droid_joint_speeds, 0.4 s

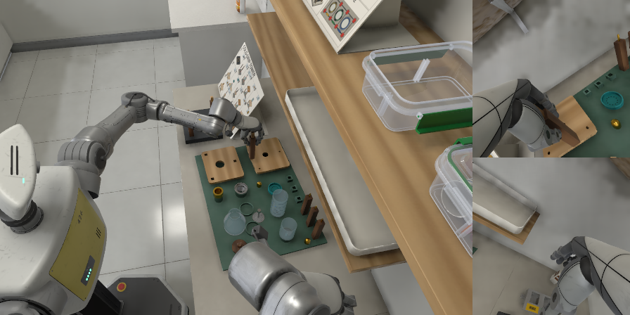R joints 93 58 -48 87 -106 96 -135, 657 -169 529, 0 0 -100, 100 0 0, 104, tips 9 -10 133, 25 112 135, 7 113 135, -11 113 131. L joints 6 71 -10 111 43 -62 45, 591 552 180, 7 1 -100, -97 -24 -7, 17, tips 16 -33 134, 25 -66 135, 7 -66 135, -11 -47 60. Torso joints 796. Base. Camera 510 -342 1200, 1 62 -78, 100 -1 0

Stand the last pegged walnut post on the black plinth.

[0.00, 0.00, 0.00, 0.00, 0.00, 0.00, 0.00, 0.00, 0.000, 0.000, 0.000, 0.000, 0.000, 0.000, 0.000, 0.000, 0.000, 0.000, 0.000, 0.000, -0.87, 0.26, 0.68, 0.06, 0.40, 0.39, -0.32, 0.98, 0.000, 0.002, 0.000, 0.000, 0.000, 0.000, 0.000, 0.000, 0.000, 0.000, 0.000, 0.000, 0.000, 0.000, 0.000, 0.000]
